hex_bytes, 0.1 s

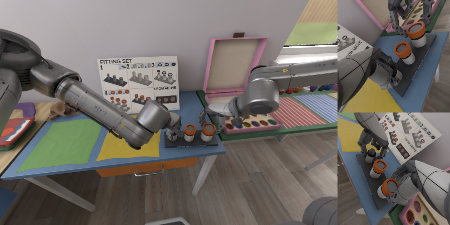R 177 409 359, 0 100 0, -62 0 79, 47, tips 13 18 134, 26 82 135, 6 80 135, -12 46 60. L 20 449 350, 0 100 0, -45 0 -89, 22, tips 15 -30 134, 26 -68 135, 7 -69 135, -11 -47 60. Base. Head -8 42. Camera 1250, 0 67 74, 100 0 0

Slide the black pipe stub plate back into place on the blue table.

7EE8198018047FD7EEAF78008008008008008008008008008008008008008008007F28097EBEE1800800800800800800800800800800800800800800800800800
